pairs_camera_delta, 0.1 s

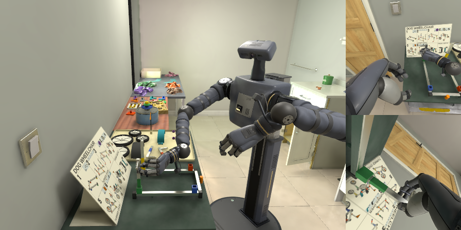R -143 235 988, -100 3 -3, 4 41 -91, 10, tips 11 33 125, 24 58 125, 6 57 125, -10 43 56, -22 42 51. L 202 125 815, -20 65 73, 93 -12 36, 28, tips 15 -25 125, 24 -69 126, 6 -68 125, -10 -40 66, -21 -39 59. Base. Camera 1523, 1 -94 -35

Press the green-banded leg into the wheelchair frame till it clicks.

R: position x=+0 y=+0 z=+0 rotation rx=+0.2 ry=+0.1 rz=+0.0 grip=+4 thumb thumb_x=+0 thumb_y=-3 thumb_z=+0 index index_x=+0 index_y=+3 index_z=+0 middle middle_x=-1 middle_y=+3 middle_z=+0 ring ring_x=+0 ring_y=+0 ring_z=+0 little little_x=+1 little_y=-1 little_z=+1 | L: position x=+0 y=+0 z=+0 grip=+1 thumb thumb_x=+0 thumb_y=+0 thumb_z=+0 index index_x=+0 index_y=+0 index_z=+0 middle middle_x=+0 middle_y=+0 middle_z=+0 ring ring_x=+0 ring_y=+0 ring_z=-1 little little_x=+0 little_y=+0 little_z=+0 | base forward=+0 left=+0 turn_left=+0.0
